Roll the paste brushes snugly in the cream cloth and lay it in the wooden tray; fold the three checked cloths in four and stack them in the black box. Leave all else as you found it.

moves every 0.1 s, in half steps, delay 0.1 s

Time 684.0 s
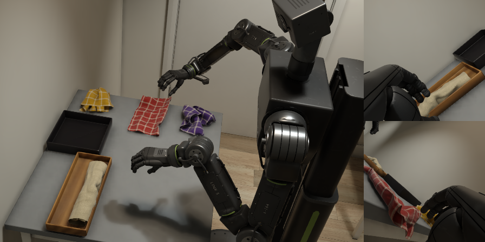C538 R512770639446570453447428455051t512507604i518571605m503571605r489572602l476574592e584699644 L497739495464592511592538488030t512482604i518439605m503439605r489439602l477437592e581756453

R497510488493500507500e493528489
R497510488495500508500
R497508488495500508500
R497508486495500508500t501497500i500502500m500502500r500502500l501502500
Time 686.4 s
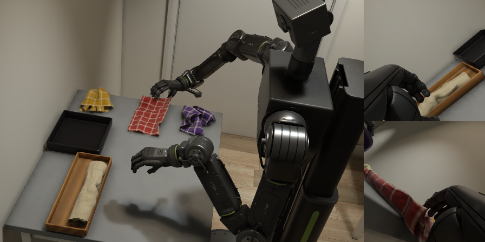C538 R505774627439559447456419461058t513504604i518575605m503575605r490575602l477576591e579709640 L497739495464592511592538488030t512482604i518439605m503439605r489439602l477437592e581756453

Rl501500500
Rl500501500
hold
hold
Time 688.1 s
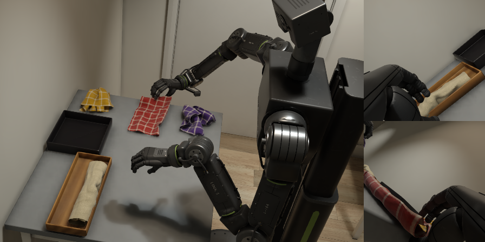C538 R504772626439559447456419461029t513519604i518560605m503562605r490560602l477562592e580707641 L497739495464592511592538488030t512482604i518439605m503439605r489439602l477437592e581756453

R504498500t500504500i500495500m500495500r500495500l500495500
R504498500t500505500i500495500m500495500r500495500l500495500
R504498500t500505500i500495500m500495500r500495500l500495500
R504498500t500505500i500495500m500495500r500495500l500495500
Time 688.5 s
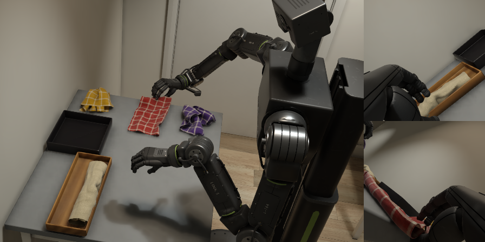C538 R504771627439559447456419461017t513524605i518553606m503555605r490553602l477556592e580707641 L497739495464592511592538488030t512482604i518439605m503439605r489439602l477437592e581756453

R504500500t500505500i500494500m500495500r500495500l500495500
R504500500t500505500i500494500m500495500r500495500l500494500
R504498500t500505500i500494500m500495500r500495500l500494500
R504498500t500506500i500494500m500495500r500495500l500494500
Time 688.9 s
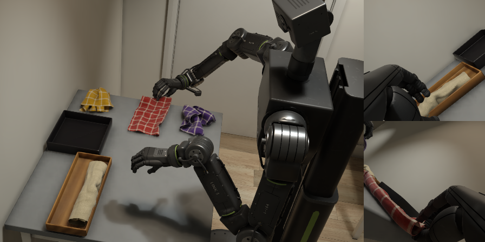C538 R505772627439559447456419461007t513529605i518548606m503550605r490548602l477550592e580707641 L497739495464592511592538488030t512482604i518439605m503439605r489439602l477437592e581756453

Rt500506500i500494499m500495500r500495500l500494500
Rt500506500i500494498m500494500r500495500l500494500
Rt500509499i500494498m500494499r500495500
Rt500505498m500493499
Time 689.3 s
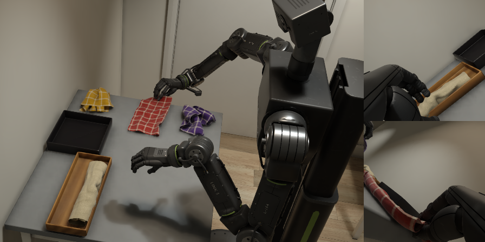C538 R505772627439559447456419461000t512531606i518543606m503545607r490541603l476542592e581707641 L497739495464592511592538488030t512482604i518439605m503439605r489439602l477437592e581756453

Rt501515496i499493498m501494498
Rt502524492i498488495m501493496
Rt503531488i497485494m501492495
Rt503532488m501490495
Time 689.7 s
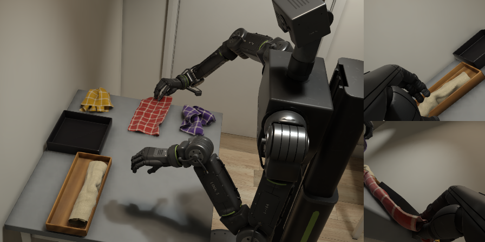C538 R505772627439559447456419461000t513531607i520542605m502544607r490538603l477540592e581707641 L497739495464592511592538488030t512482604i518439605m503439605r489439602l477437592e581756453

hold
hold
Rt503531488i497485493
R500496498
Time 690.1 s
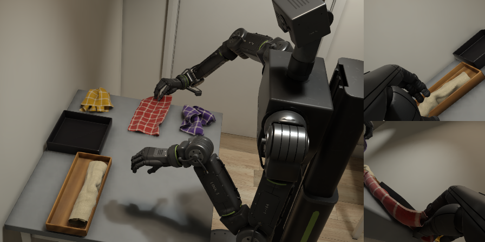C538 R505772627439559447456419461000t512532606i519543606m501544607r490538603l477540592e581707641 L497739495464592511592538488030t512482604i518439605m503439605r489439602l477437592e581756453

R500488496 Le503502512
R500478496i499483493 L500498498e508504525
R501468494 Le510506537
R501464492502498500500 L498498498500500498500e508504539
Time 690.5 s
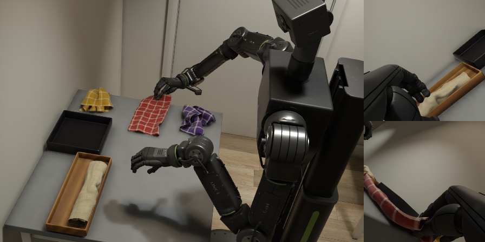C538 R505770627439559447456419461000t511533606i517544606m501544607r490538603l477540592e581706641 L497739495464592511592538488030t512482604i518439605m503439605r489439602l477437592e582756454

R501462492511498507500 L498498498502502498500e502502520
R501462488523496512500 L496498498e492498497
R499460486532496517500 L494498499502504500500e484496478
R500460482536496520500 L494498499502506500500e481496472
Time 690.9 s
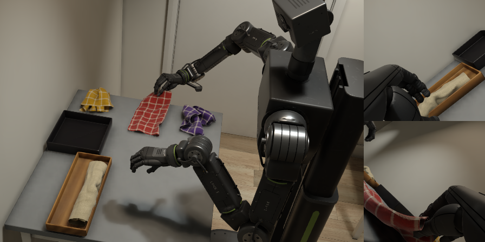C538 R505765626437560451459421455000t512533606i517544606m501544608r490538603l477540592e584702643 L497739495464593512592537487030t512482604i518439605m503439605r489439602l477437592e582757458

R498458480538496520500 L492498501502506500500e480496478
R498458480538496522500 L492496501502506500500
R498456478538496520500 L490496503504506500500
R498456476538496520500 L490498503504506500500
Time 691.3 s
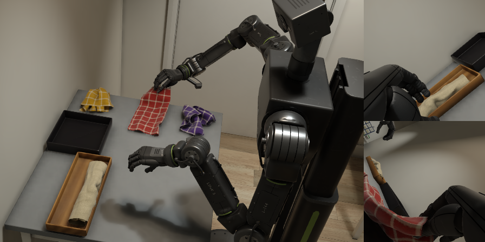C538 R504758624431562462468428439000t512533606i517544606m501544607r490538603l477540592e589696646 L495739496465592514592537485030t512482604i518439605m503439605r489439602l477437592e579756454

R499454474538496520500 L488498503504506500500
R497450470538494520500 L488498503502506500500
R495446465535492514500 L485496505502508500500
R492440463532492505500 L485496507504508502500
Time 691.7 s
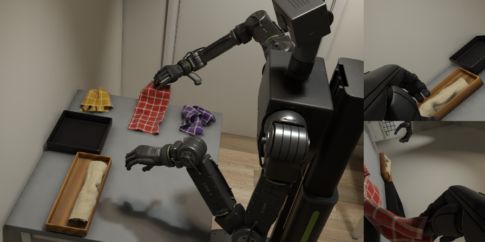C538 R503751620425561474477439424000t512533606i517544606m501544607r490538603l477540592e595691647 L493738497465592517591537482030t512482604i518439605m503439605r489439602l477437592e577756454

R490432457528492499500 L483496508504508502500
R489428451529492495500 L481494510504506504500
R487422444527492495500 L481494512504508504500
R486422442529492495500 L479494514506508505500
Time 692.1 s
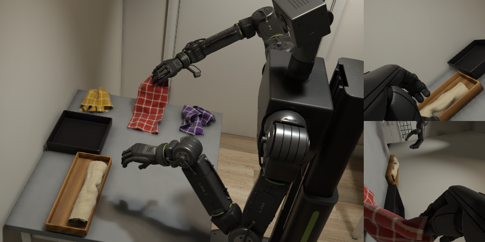C538 R501741613427565480480452414000t512533606i517544606m501544607r490538603l477540592e599686648 L490738498465591520590539479030t512482604i518439605m503439605r489439602l477437592e575755453

R484420442527492495500 L479496514506508505500
R481422444529492495500 L479496512506508505500
R479424448527494495500 L479498512506508505500
R477426449526496497500 L479498510504508504500
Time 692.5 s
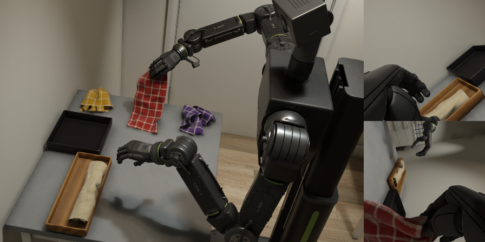C538 R499730605430570487483466407000t512533606i517544606m501544607r490538603l477540592e600684648 L486737501464590524588541476030t512482604i518439605m503439605r489439602l477437592e572755454

R475428449524496496500 L479498508504508504500
R473430449524496498500 L479498508504508504500
R469432451522496498500 L479500508506506505500
R467436452524496496500e440472492 L479500508506506505500
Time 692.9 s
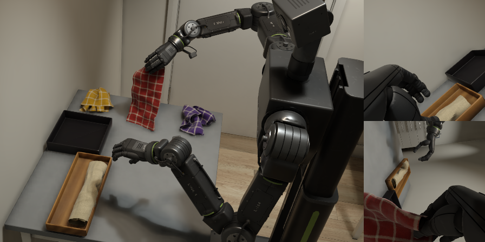C538 R495719597431573495486480403000t512533606i517544606m501544608r490538603l477540592e596682648 L483737503463589527586544473030t512482604i518439605m503439605r489439602l477437592e569754453

R464442454524496496500e435466489 L479500508506508505500
R462448458522496496500 L479500508504508504500
R462458460518498498500 L479500508504508504500
R459462464514500499500 L481498508504506504500
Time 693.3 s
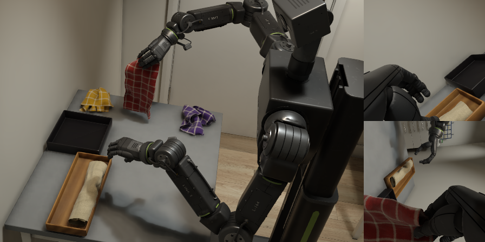C538 R489710590433574502488492401000t512533606i517544606m501545608r490538603l477540592e586677647 L479737505462587531584546471030t512482604i518439605m503439605r489439602l477437592e568754453

R457468468510500501500 L483498510504506504500
R453472469508500501500 L483498510502506504500
R450478473506500501500 L483498510502508504500
R450482475506500499500 L483500510
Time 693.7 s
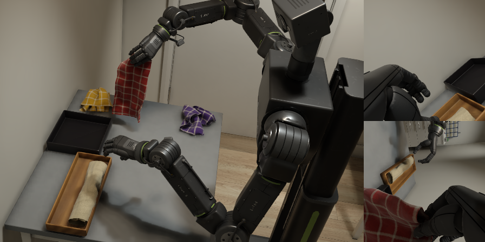C538 R481705586433574507488498401000t512533606i517544606m501545608r490538603l477540592e576673644 L476737507461586533582549469030t512482604i518439605m503439605r489439602l477437592e565753453

R464488482 L489500507502504502500
hold
L500498500
R500498498
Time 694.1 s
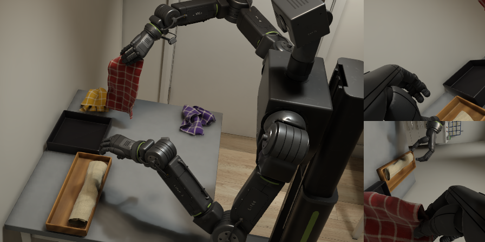C538 R475704583434575508488500401000t512533606i517544606m501545608r490538603l477540592e569671641 L474737508461586535581549467030t512482604i518439605m503439605r489439602l477437592e563753453

hold
hold
hold
hold
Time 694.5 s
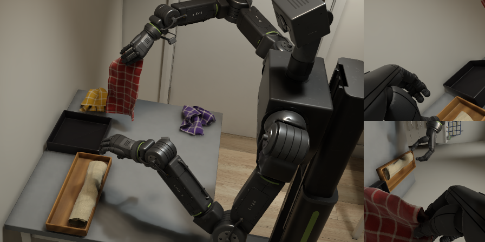C538 R475704583434574508488500401000t512533606i517544606m501545608r490538603l477540592e569671641 L474737508461585535580550467030t512482604i518439605m503439605r489439602l477437592e563752453

hold
hold
hold
hold
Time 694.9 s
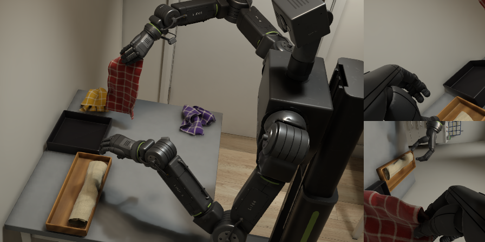C538 R475704583434574508488500401000t512533606i517544606m501545608r490538603l477540592e569671641 L474737508461585535580550467030t512482604i518439605m503439605r489439602l477437592e563752453

hold
hold
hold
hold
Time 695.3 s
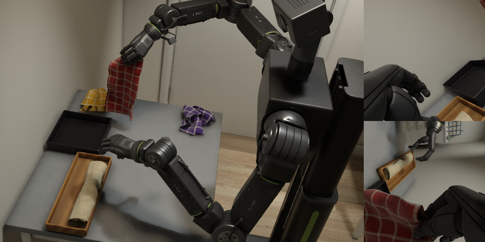C538 R475704583434574508488500401000t512533606i517544606m501545608r490538603l477540592e569671641 L474737508461585535580550467030t512482604i518439605m503439605r489439602l477437592e563752453

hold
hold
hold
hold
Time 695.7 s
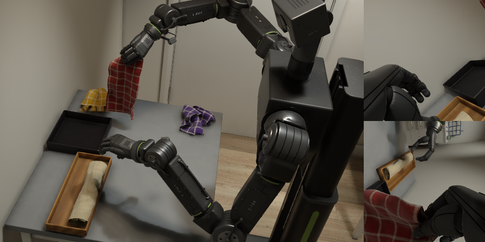C538 R475704583434574508488500401000t512533606i517544606m501545608r490538603l477540592e569671641 L474737508461585535580550467030t512482604i518439605m503439605r489439602l477437592e563752453

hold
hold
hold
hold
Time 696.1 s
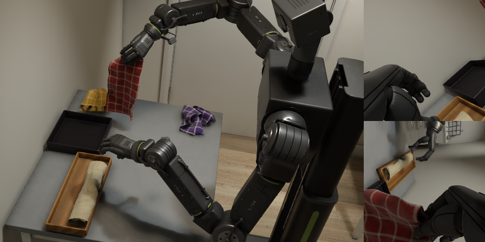C538 R475704583434574508488500401000t512533606i517544606m501545608r490538603l477540592e569671641 L474737508461585535580550467030t512482604i518439605m503439605r489439602l477437592e563752453

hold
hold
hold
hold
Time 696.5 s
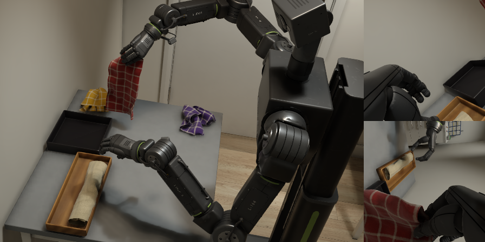C538 R475704583434574508488500401000t512533606i517544606m501545608r490538603l477540592e569671641 L474737508461585535580550467030t512482604i518439605m503439605r489439602l477437592e563752453

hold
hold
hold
R473496487
R444494474
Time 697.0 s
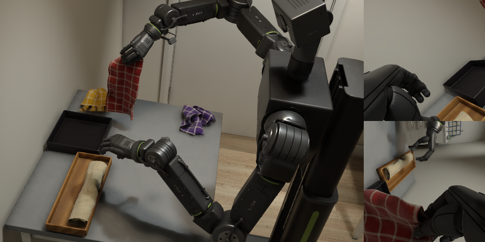C538 R475704583434574508488500401000t512533606i517544606m501545608r490538603l477540592e569671641 L474737508461585535580550467030t512482604i518439605m503439605r489439602l477437592e563752453

R421494466
R415494463 L500500498
R421496466
R429496469
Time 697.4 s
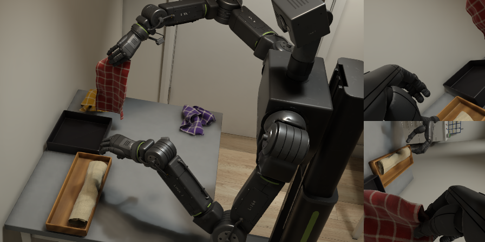C538 R463703579434575508488500401000t512533606i517544606m501545608r490538603l477540592e559670635 L474737508461586535580550467030t512482604i518439605m503439605r489439602l477437592e563752453

R434498473
R440498476
R444502478
R448504479
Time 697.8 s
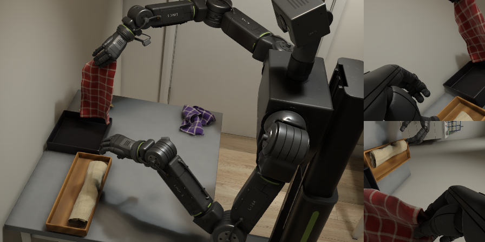C538 R453703575434575508488500401000t512533606i517544606m501545608r490538603l477540592e550671628 L474737508461585535580550467030t512482604i518439605m503439605r489439602l477437592e563752453

R454508481
R457510484
R463510486
R469512489
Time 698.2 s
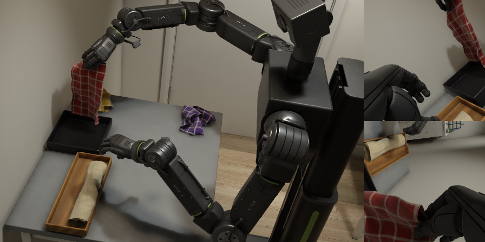C538 R446704572434575508488500401000t512533606i517544606m501545608r490538603l477540592e543672622 L474737508461585535580550467030t512482604i518439605m503439605r489439602l477437592e563753453

R481510492
hold
hold
hold
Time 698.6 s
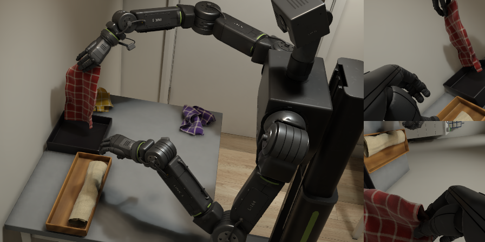C538 R441706571434575508488500401000t512533606i517544606m501545608r490538603l477540592e540674618 L474737508461585535580550467030t512482604i518439605m503439605r489439602l477437592e563753453

hold
hold
hold
R500498500
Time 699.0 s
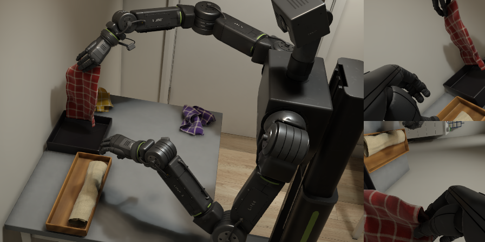C538 R441706571434574508488500401000t512533606i517544606m501545608r490538603l477540592e540674618 L474737508461585535580550467030t512482604i518439605m503439605r489439602l477437592e563752453

hold
R502496500
hold
hold
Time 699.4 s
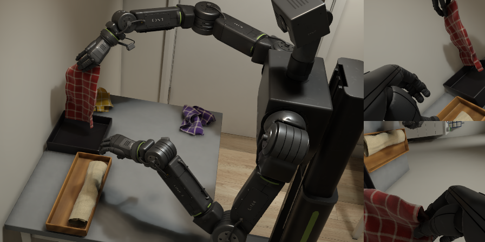C538 R441706571434574508488500401000t512533606i517544606m501545608r490538603l477540592e540674618 L474737508461585535580550467030t512482604i518439605m503439605r489439602l477437592e563752453

hold
hold
hold
R507512511
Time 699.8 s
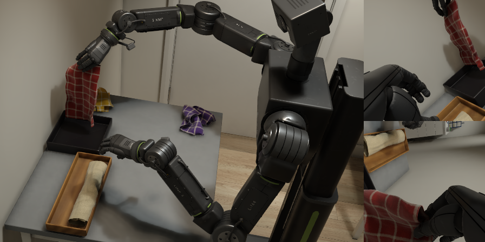C538 R441706571434574508488500401000t512533606i517544606m501545608r490538603l477540592e540674618 L474737508461585535580550467030t512482604i518439605m503439605r489439602l477437592e563752453

R512524521
R516532526
R516534522
R513534515
